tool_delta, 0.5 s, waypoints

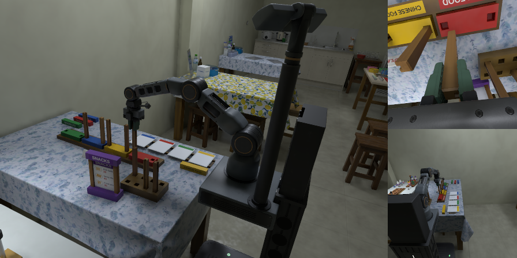R -262 620 1300, 0 100 -1, 91 0 -42, 17. Base. Camera 839, 3 42 91, 100 -8 0

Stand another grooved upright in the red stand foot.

R513485505501502500483 B500500500
